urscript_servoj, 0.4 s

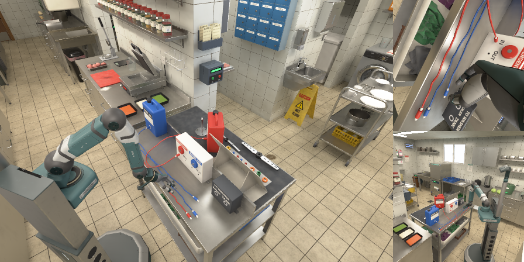R joints 56 50 129 -46 -90, 307 -427 84, -17 -83 -54, 91 7 -40, 17, tips 15 24 124, 15 70 125, 6 43 74. Torso joints 812. Base. Camera -339 -803 1138, 72 26 -64, 34 -94 1
servoj([0.9785, 0.8656, 2.2480, -0.8057, -1.5681])
rq_move(210)
set_thumb([0.015, 0.024, 0.124])
set_index([0.015, 0.070, 0.125])
set_middle([0.006, 0.043, 0.074])
set_torso([0.812])
set_base([0.000, 0.000, 0.0000])

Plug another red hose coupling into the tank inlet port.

servoj([1.0503, 0.8943, 2.1474, -0.7596, -1.3292])
rq_move(208)
set_thumb([0.015, 0.024, 0.125])
set_index([0.015, 0.070, 0.126])
set_middle([0.006, 0.043, 0.075])
